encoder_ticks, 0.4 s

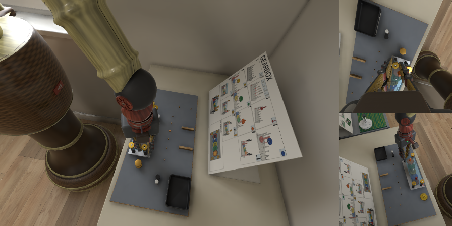R joints 21 34 35 81 0 31 53, 591 -209 97, -1 0 -100, -96 -29 0, 20. Torso joints 351. Base. Camera 661 -419 606, 0 57 -82, 99 8 6
2281,2430,2445,2968,2048,2398,2645,20,351,0,0,2048

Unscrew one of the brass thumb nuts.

2281,2429,2446,2969,2048,2399,2183,35,351,0,0,2048
